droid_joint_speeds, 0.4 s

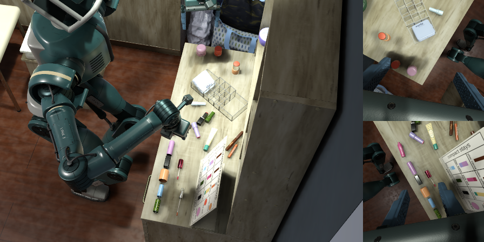R joints 106 63 -91 110 -73 85 -24, 433 -236 259, 8 25 -96, 96 -29 0, 50. L joints 102 63 -88 110 -74 87 -24, 432 238 251, 7 -24 -97, -96 -29 0, 110. Torso joints 338. Base. Camera 595 -1057 1722, -9 51 -86, 98 19 1

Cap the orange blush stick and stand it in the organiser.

[0.00, 0.00, 0.00, 0.00, 0.00, 0.00, 0.00, 0.54, 0.00, 0.00, 0.00, 0.00, 0.00, 0.00, 0.00, 0.00, 0.000, 0.059, -0.141, 0.000]
